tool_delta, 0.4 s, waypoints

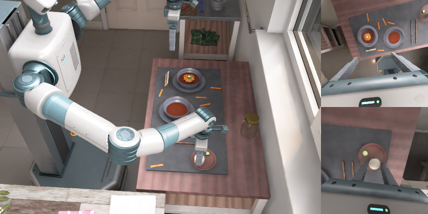R 153 1212 804, 0 100 0, -14 0 -99, 49. L 52 931 1271, 0 100 0, -14 0 -99, 128. Base. Camera 1255, -1 74 67, 100 1 0

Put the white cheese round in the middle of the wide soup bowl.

R500500500500500500494 L500500500
